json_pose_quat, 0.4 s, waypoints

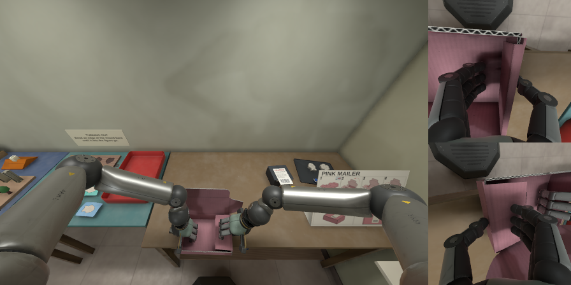R 349 -65 77, 1 39 -92, 3 92 39, 39, tips 0 -30 145, 23 28 146, 0 27 146, -23 28 147. L 357 140 22, 0 5 -100, 4 100 5, 49, tips 0 34 145, 23 -33 146, 0 -33 146, -23 -33 146. Base. Head 0 41. Camera 136 -2 803, 75 0 -66, 0 -100 0
{"right": {"position": [0.349, -0.065, 0.077], "rotation": [0.003, 0.016, 0.980, 0.200], "gripper": 0.039, "thumb": [0.000, -0.030, 0.145], "index": [0.023, 0.028, 0.146], "middle": [0.000, 0.027, 0.146], "ring": [-0.023, 0.028, 0.147]}, "left": {"position": [0.357, 0.140, 0.022], "rotation": [0.000, -0.022, -0.999, -0.024], "gripper": 0.049, "thumb": [0.000, 0.034, 0.145], "index": [0.023, -0.033, 0.146], "middle": [0.000, -0.033, 0.146], "ring": [-0.023, -0.033, 0.146]}, "base": [0.000, 0.000, 0.000], "head": [0.000, 0.722]}

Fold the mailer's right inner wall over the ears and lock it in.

{"right": {"position": [0.352, -0.061, 0.069], "rotation": [0.002, 0.016, 0.994, 0.112], "gripper": 0.040, "thumb": [0.000, -0.029, 0.145]}, "left": {"position": [0.356, 0.143, 0.011], "rotation": [0.003, -0.023, -0.999, -0.037], "gripper": 0.052, "index": [0.023, -0.037, 0.148], "middle": [0.000, -0.036, 0.148], "ring": [-0.023, -0.045, 0.148]}, "head": [0.000, 0.724]}
